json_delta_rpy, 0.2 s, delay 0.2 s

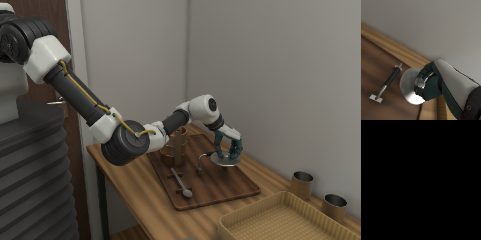R 457 -555 929, 1 0 -100, 72 -70 1, 25, tips 15 27 124, 21 67 125, 4 66 125, -13 61 122, -28 63 109. Base. Camera -469 -818 1434, 84 41 -37, 45 -89 2

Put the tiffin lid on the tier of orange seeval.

{"arm": {"position": {"x": 5.7, "y": 35.8, "z": 28.0}, "grip": 0.11}}
